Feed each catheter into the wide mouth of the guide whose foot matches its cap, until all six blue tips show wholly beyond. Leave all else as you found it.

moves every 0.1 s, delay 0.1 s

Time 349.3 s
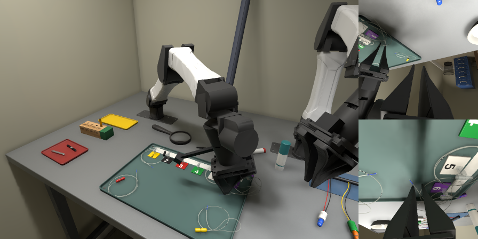C528 R528605346540592499514495599013 L565576325443580482528499404014

R509498497498499499500
R507501497499499500500 L500490501498501502500
hold
R506502496
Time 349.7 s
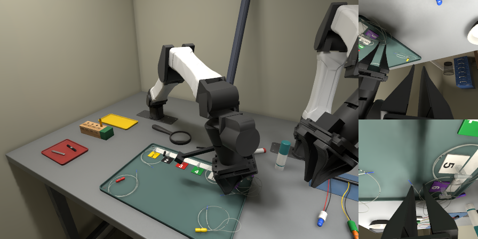C528 R528605346540592499513496599017 L565576325443580482528499404014

R505503498
hold
hold
R503509501501499500497
R503513501502499501500
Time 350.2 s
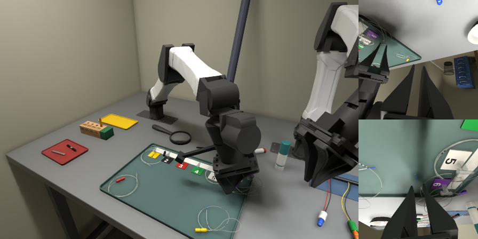C528 R529604345541591498513497599017 L565576325443580482528499404014

R502515502
R502516502503499501500
R503517503
R503517503
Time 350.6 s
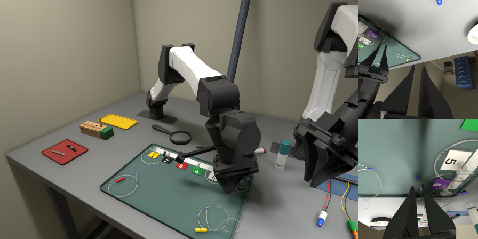C528 R529604345540591498513497599014 L565576325443580482528499404014

hold
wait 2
R504513501
hold
hold
